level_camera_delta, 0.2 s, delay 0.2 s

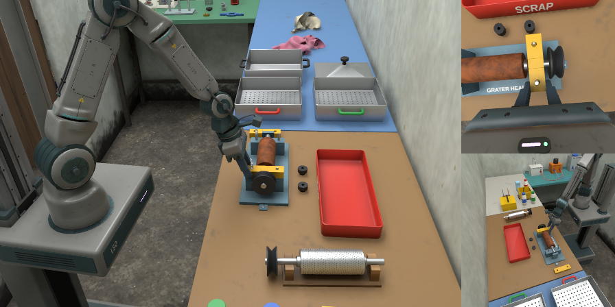R 12 717 993, 35 94 -4, -12 1 -99, 29. Camera 1647, -3 55 83, 100 5 0

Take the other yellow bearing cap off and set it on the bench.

R500485501500500500471
